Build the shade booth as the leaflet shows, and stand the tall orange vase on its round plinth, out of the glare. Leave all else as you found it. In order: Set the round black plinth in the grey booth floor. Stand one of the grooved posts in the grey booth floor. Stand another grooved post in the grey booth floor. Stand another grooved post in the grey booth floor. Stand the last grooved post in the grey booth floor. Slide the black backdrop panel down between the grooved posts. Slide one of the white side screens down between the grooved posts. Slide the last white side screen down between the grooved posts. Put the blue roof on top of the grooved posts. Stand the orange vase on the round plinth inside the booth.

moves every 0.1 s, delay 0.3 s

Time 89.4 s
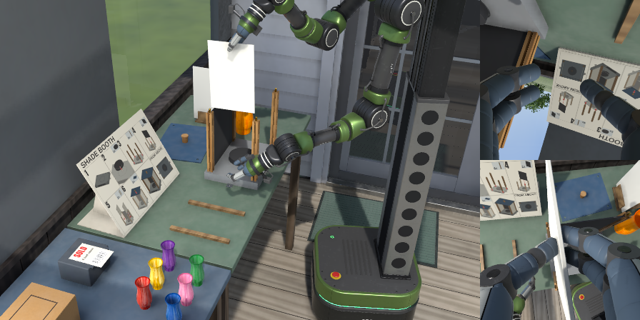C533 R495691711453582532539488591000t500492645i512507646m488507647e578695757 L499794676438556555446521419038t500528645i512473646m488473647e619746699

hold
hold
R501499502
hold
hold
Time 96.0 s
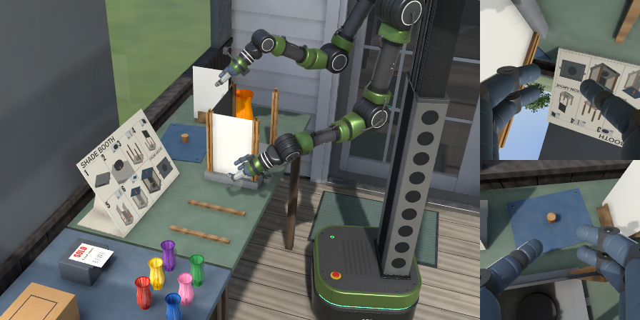C533 R483747768440572537540487591032t500475645i512524646m488524647e597735796 L499794676438556556446521419038t500528645i512473646m488473647e619746699

R502504575502501507500
R503505575502501507500
R503507575502501507500
R503511572501501507500
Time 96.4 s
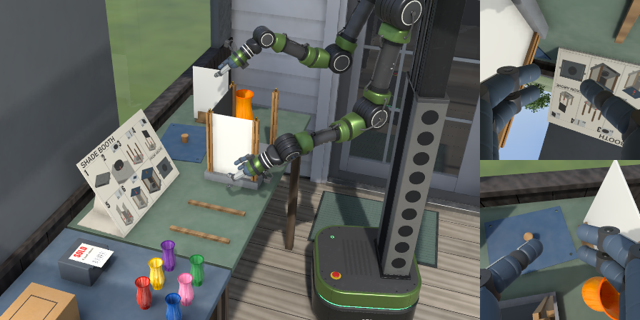C533 R482749791436566539542488590032t500475645i512524646m488524647e603740805 L499794676438556556446521419038t500528645i512473646m488473647e619746699

R503515566501501507500
R503519551501501506500
R502520535501501505500
R502515519
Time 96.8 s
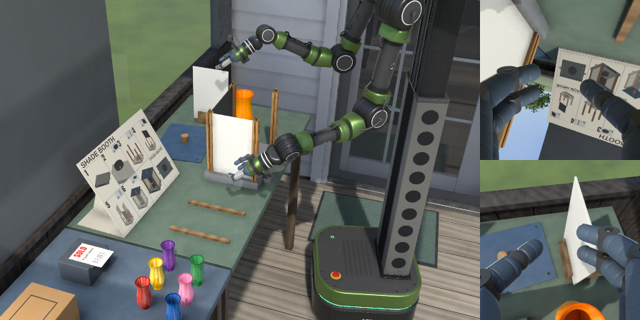C533 R482751814431561540543490590032t500475645i512524646m488524647e610742813 L499794677438556555446521419038t500528645i512473646m488473647e619746699

hold
hold
hold
hold
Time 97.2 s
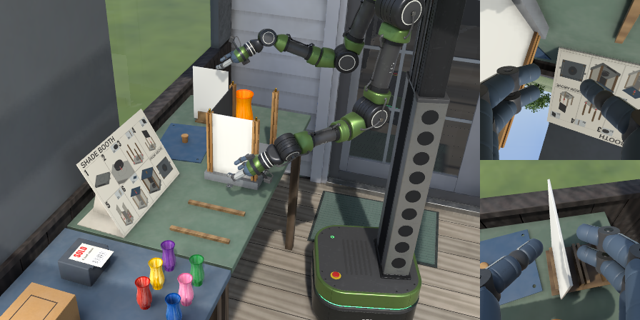C533 R483757825429557541544491589032t500475645i512524646m488524647e614744816 L499794677438556555446521419038t500528645i512473646m488473647e619746699

hold
hold
hold
R501499499
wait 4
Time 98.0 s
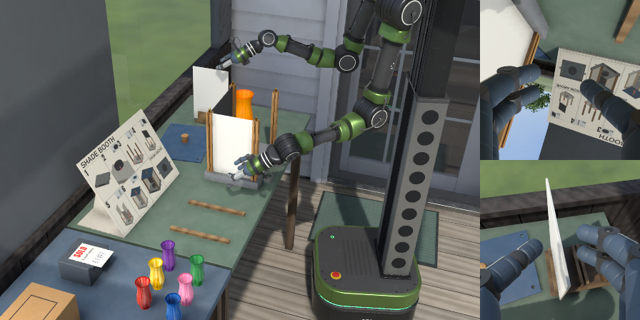C533 R483757826429557541545491589032t500475645i512524646m488524647e615744816 L499794677438556555446521419038t500528645i512473646m488473647e619746699

R501509501t500505500i500495500m500495500
R502519500
R502527500m500495500
R502529500t500505500i500495500m500495500
R501524500i500495500m500495500
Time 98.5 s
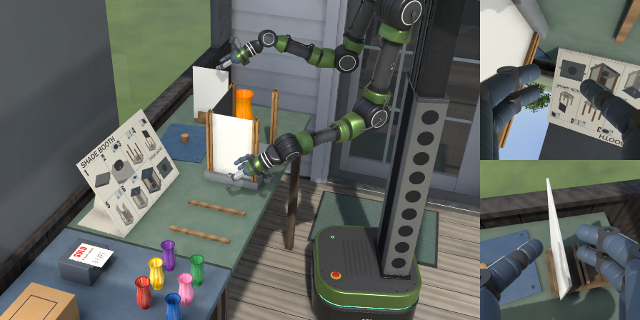C533 R482757825429557541545491589030t500476645i512523646m488523647e615744816 L499794677438556555446521419038t500528645i512473646m488473647e619746699

R501518501t500504500m500495500
R501510501t500505500i500495500m500494500
Ri500495500m500495500
Rt500505500i500495500m500494500
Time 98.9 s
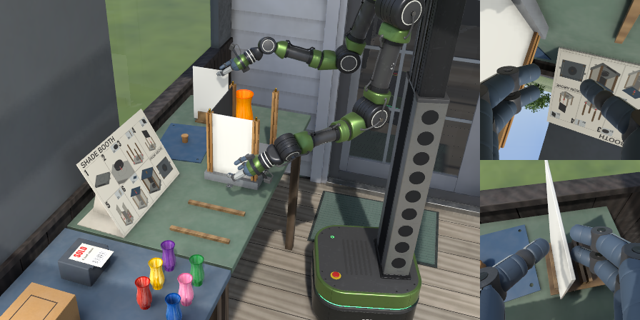C533 R483766825429557541545491589018t500482645i512517646m488517647e616744816 L499794677438556555446521419038t500528645i512473646m488473647e619746699

Rt500505500i500495500m500494500
Rt500505500i500495500m500494500
Rt500505500i500495500
Rt500499500i500495500m500499499
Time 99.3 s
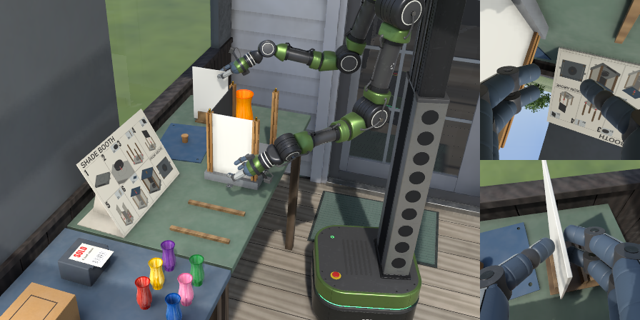C533 R483768825429557541545491589007t500487645i512512647m488511647e617744816 L499794677438556555446521419038t500528645i512473646m488473647e619746699

Rt500509496i500494497m500491496
R501498500t500519490i500487493m500484492
R501488500t500526484i500482490m500479489
R501476500t500525485
R501459500t500524486i500482490m500479489
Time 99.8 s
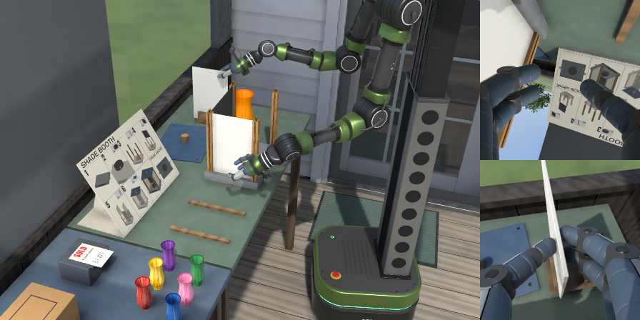C533 R483768825429557541545491589001t500489646i512507647m488507647e617744816 L499794677438556555446521419038t500528645i512473646m488473647e619746699

R501448499
R497443492500500501500
R493443484501500502500
R490445471501500503500
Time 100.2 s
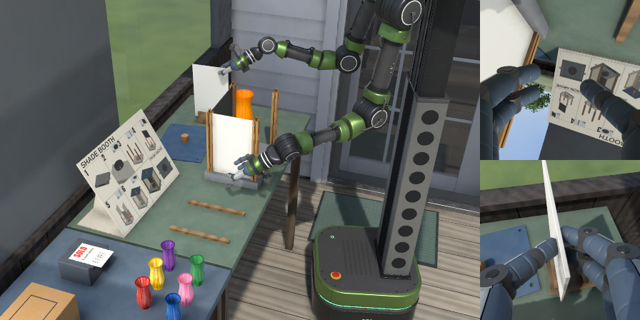C533 R483763825429557541544491589000t500492644i512507646m488506647e616744816 L499794677438556555446521419038t500528645i512473646m488473647e619746699

R491446461501501504500
R498446455501501504500
R508446453
R519446456
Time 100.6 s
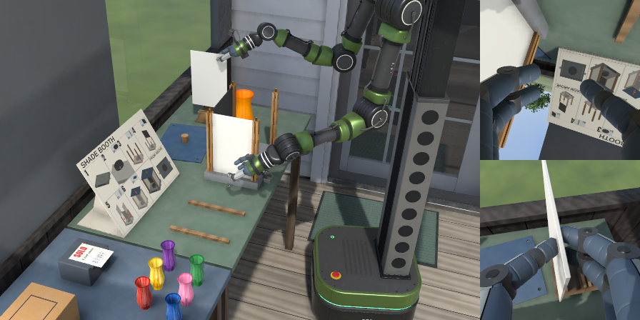C533 R481746821428556541544491589000t500492644i512507646m488506647e610743815 L499794677438556555446521419038t500528645i512473646m488473647e619746699

R529447460
R536448464
R541449466
R544451467
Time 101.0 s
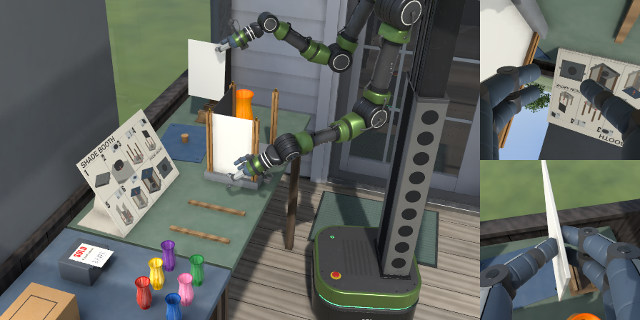C533 R481730807427553542545492589000t500492644i512507646m488506647e605741810 L499794677438556555446521419038t500528645i512473646m488473647e619746699

R546452468
R547453467500500499500
R548454467
R548456465
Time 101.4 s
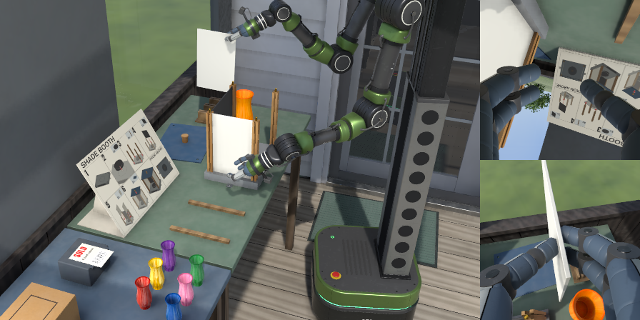C533 R493714796426553542545492589000t500492644i512507646m488506647e604740806 L499794677438556555446521419038t500528645i512473646m488473647e619746699

R548458464500500499500
R548460461
R548464460
R545473461
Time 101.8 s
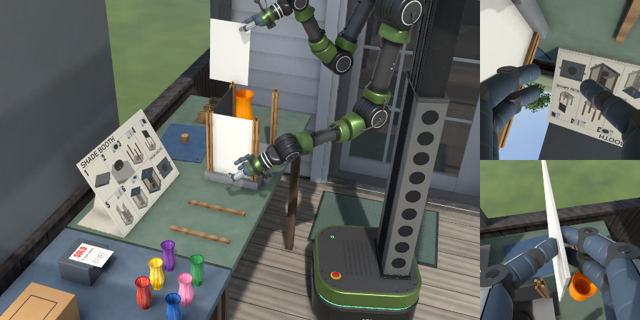C533 R507700785427553542545492589000t500492644i512507646m488506647e602738799 L499794676438556555446521419038t500528645i512473646m488473647e619746699

R540483465
R530497473
R520507483
R511510492
